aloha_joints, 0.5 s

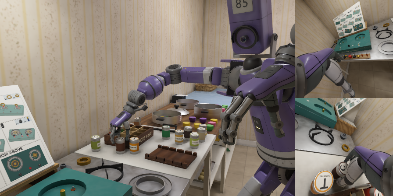R joints 121 50 -115 88 80 -33 23, 608 -218 905, 0 0 -100, 92 40 0, 38, tips 15 10 124, 15 83 125, 6 44 74, -10 40 66. L joints 29 71 46 117 80 -106 13, 370 442 1146, 0 0 -100, -100 0 0, 96, tips 15 12 123, 21 -106 124, 4 -106 125, -13 -107 122. Torso joints 433. Base. Camera 638 829 1292, -15 -97 -17, -99 16 -1
[0.500, 1.231, 0.801, 2.049, 1.396, -1.850, 0.233, 1.00, 0.015, 0.012, 0.123, 0.021, -0.106, 0.124, 0.004, -0.106, 0.125, -0.013, -0.107, 0.122, 2.104, 0.865, -2.014, 1.537, 1.390, -0.579, 0.404, 0.39, 0.015, 0.010, 0.124, 0.015, 0.083, 0.125, 0.006, 0.044, 0.074, -0.010, 0.040, 0.066, 0.433, 0.000, 0.000, 0.000]

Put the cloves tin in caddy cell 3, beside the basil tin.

[0.500, 1.231, 0.801, 2.049, 1.396, -1.850, 0.233, 1.00, 0.015, 0.012, 0.123, 0.021, -0.106, 0.124, 0.004, -0.106, 0.125, -0.013, -0.107, 0.122, 2.104, 0.866, -2.014, 1.538, 1.388, -0.578, 0.406, 0.26, 0.015, 0.018, 0.124, 0.015, 0.073, 0.125, 0.006, 0.044, 0.074, -0.010, 0.040, 0.065, 0.433, 0.000, 0.000, 0.000]
